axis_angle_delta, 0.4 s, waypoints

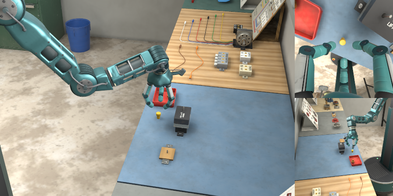R 547 146 77, 0 0 -100, -32 -95 1, 44, tips 0 -29 153, 27 15 152, -27 15 152. Camera 335 -1121 921, 11 83 -54, 99 -13 0

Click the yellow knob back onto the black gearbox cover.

position: -0.4 0.3 -2.1; rotation: 0.70 0.71 -0.02 0.2; gripper: 1.8; thumb: 0.0 1.3 -0.4; index: -1.6 -0.9 -0.6; middle: 1.6 -0.9 -0.6
